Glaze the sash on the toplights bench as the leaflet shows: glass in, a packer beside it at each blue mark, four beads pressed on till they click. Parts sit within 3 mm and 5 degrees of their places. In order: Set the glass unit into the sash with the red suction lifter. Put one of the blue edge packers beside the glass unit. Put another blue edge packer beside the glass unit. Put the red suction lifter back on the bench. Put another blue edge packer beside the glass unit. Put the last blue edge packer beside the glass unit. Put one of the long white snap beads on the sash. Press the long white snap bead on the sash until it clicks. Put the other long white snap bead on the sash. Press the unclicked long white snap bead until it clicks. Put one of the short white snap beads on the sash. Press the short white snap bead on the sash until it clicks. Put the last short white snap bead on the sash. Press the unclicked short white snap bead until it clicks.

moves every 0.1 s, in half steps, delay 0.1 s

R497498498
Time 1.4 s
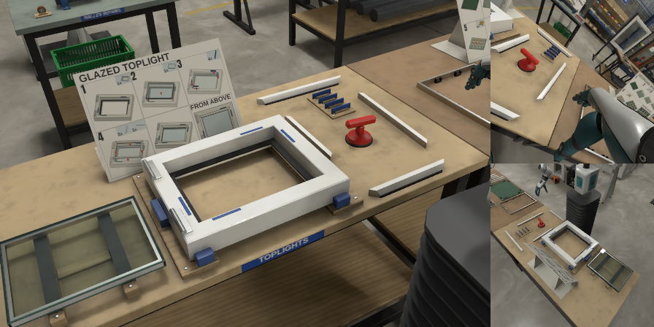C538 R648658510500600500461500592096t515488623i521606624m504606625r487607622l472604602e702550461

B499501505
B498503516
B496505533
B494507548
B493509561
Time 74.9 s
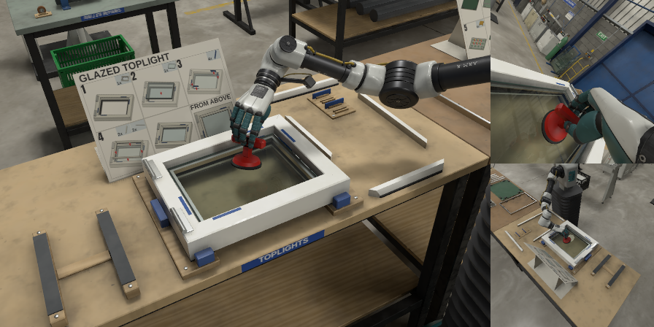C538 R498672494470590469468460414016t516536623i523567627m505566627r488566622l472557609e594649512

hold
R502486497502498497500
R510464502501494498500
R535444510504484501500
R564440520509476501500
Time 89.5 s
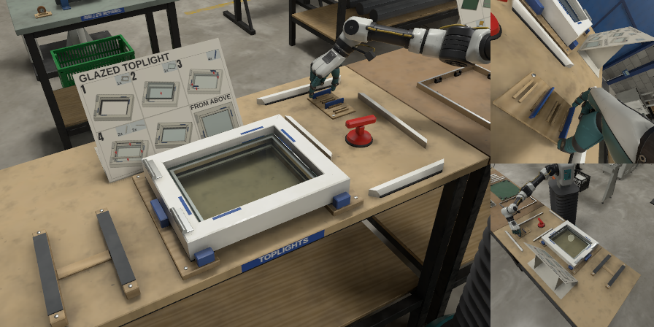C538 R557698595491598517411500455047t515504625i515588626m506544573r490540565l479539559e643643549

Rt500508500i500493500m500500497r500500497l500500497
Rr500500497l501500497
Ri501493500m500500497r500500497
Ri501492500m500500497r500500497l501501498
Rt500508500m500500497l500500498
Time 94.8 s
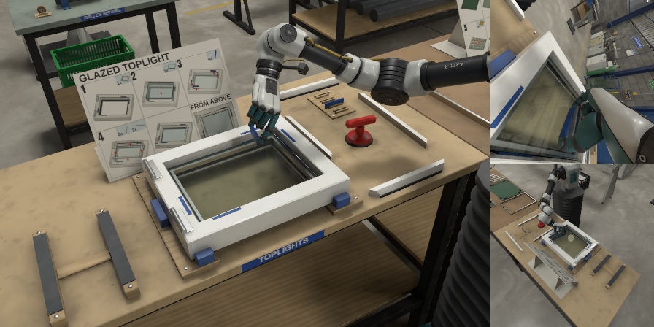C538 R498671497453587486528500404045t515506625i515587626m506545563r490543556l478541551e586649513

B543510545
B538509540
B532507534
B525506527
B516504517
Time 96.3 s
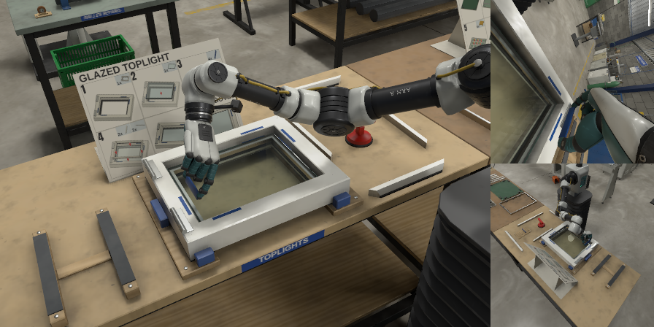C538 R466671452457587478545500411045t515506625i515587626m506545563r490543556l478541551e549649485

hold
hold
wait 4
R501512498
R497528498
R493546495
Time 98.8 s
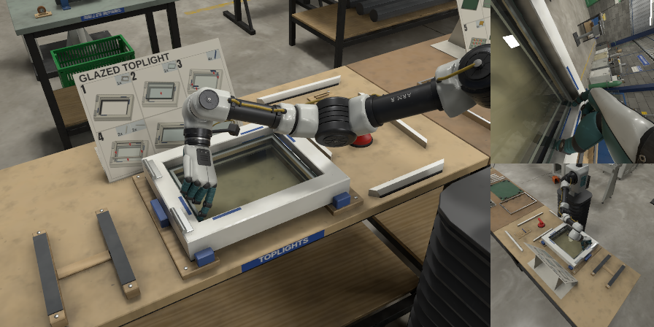C538 R463687451457587478545500411053t517501625i516592626m506545563r490543556l478541551e549653479

Ri499501500
hold
hold
hold
hold
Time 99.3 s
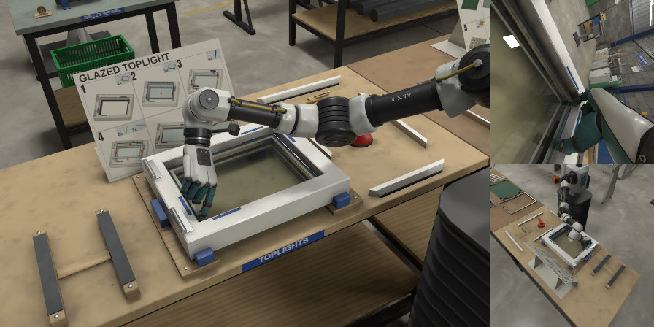C538 R463687451457587478545500411054t516501625i515593626m506545563r490543556l478541551e549653479

R507474500t499496500i499505500m500499505r500499502l500499501
R510454500498502499500i499506500m500499506r500498506l500498505
R506436487500512493500i500505499m500500506r500498504l500499504
R497436469502524487500i500500499m500500506r500498507l501499506
R487448452503534482500m500499505
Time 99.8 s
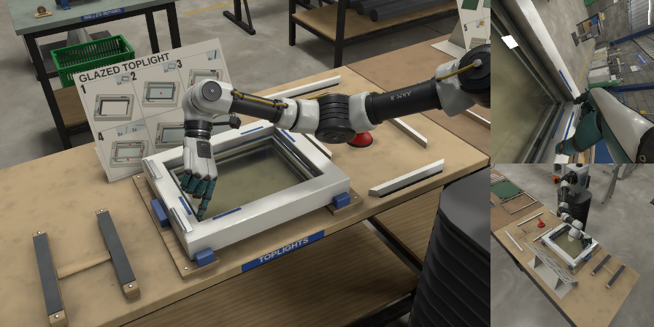C538 R464680451458588479542499409060t516497625i515598626m506544568r490541560l478540554e549651481

R482468446503536482500i500499500m500499504r500499505l501499504
R480484445503538482500m500499503l500500502
R481490447503538482500
R482494449503538482500m500500501l500500501
R482494449503538485500
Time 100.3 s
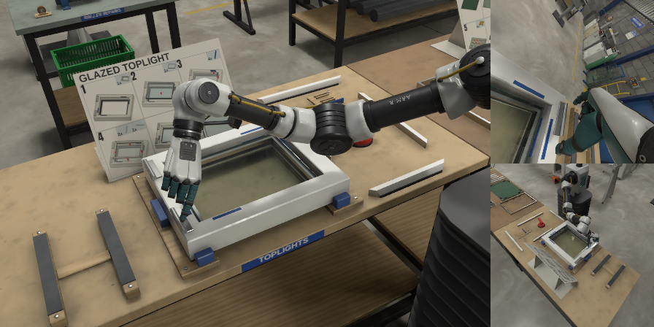C538 R459673439468594492513497401059t515497625i515597625m506543574r490540566l479539559e544651469

R484496450505538486500
R485494451504536488500
R490494459502530490500
R492494470501522491500
R497496483501512496500
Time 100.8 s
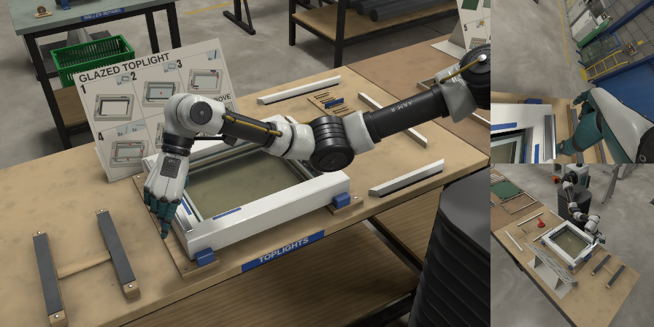C538 R455673428479598503482499402059t515497625i515597625m506543574r490540566l479539560e541651455

hold
hold
hold
B500500499
B497501492
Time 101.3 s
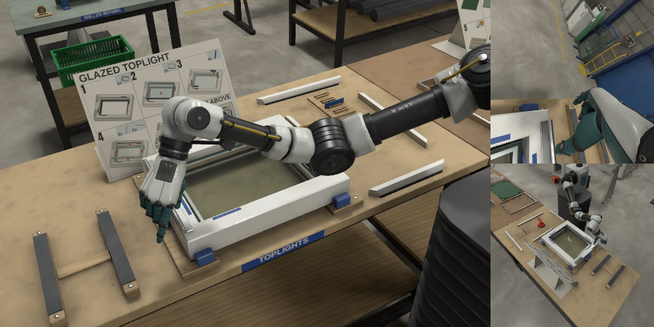C538 R454673426481598504477500403059t515497625i515597625m506543574r490540566l479539560e541650452

B492504477
B487507461
B483509447
B479510436
B476512428
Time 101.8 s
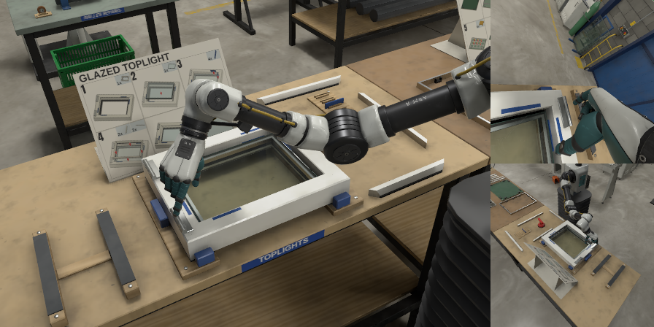C538 R464673448482598507465500406059t515497625i515597625m506543574r490540566l479539560e551651462

B475512426
B477512429
B479511435
B482510444
B486507459
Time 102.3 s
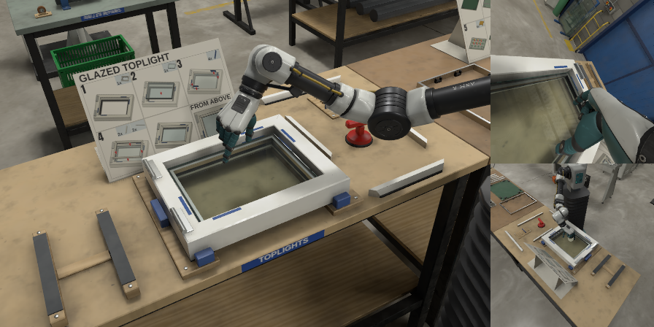C538 R492673489484598511443500418059t515497625i515597625m506543574r490540566l479539560e579650481

B492504475
B497500488
B498496487
B497490475
B495485458
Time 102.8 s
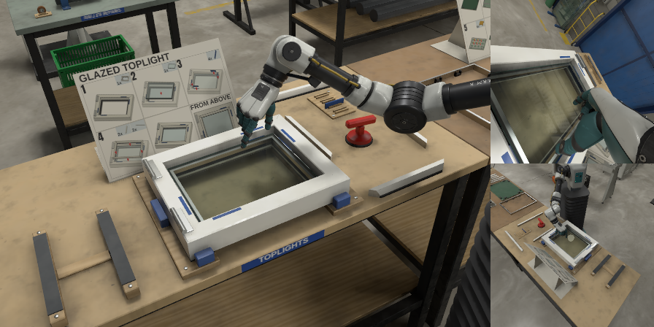C538 R502673502485598512437500423059t515497625i515597625m506543574r490540566l479539560e591650488

B493480444
B492477433
B491475428
B491475427
B491476429
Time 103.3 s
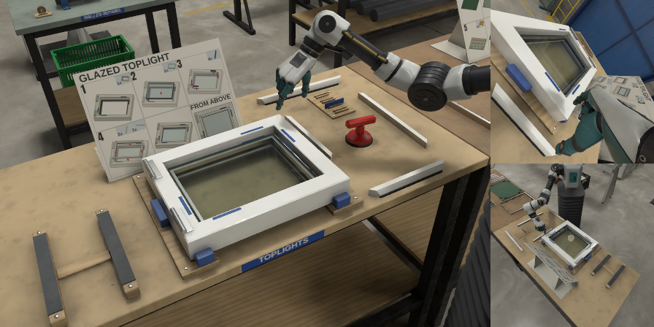C538 R532673547488598515421500438059t515497625i515597625m506543574r490540566l479539560e613650510

B492479437
B493482447
B495487461
B497492477
hold
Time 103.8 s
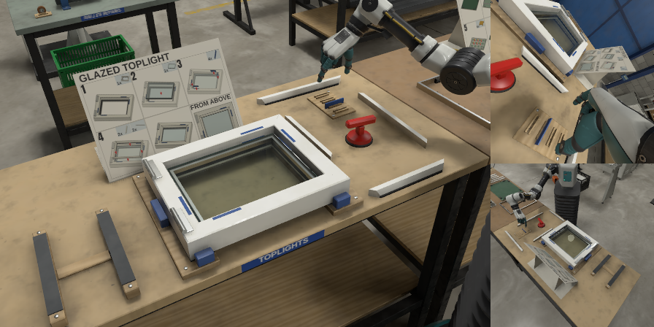C538 R564673578491598517411499454059t515497625i515597625m506543574r490540566l479539560e639650528

hold
hold
hold
hold
R504496498
